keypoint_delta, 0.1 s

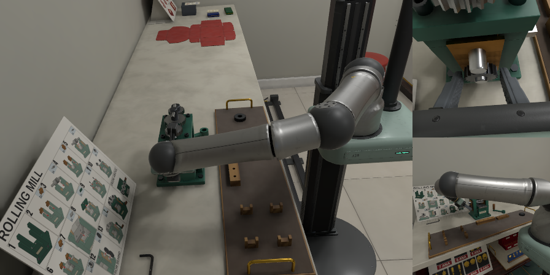R -126 634 788, -1 71 70, 100 1 1, 52. Base. Camera 718, -4 56 83, 100 7 0

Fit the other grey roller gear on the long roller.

R500500500 B500500500
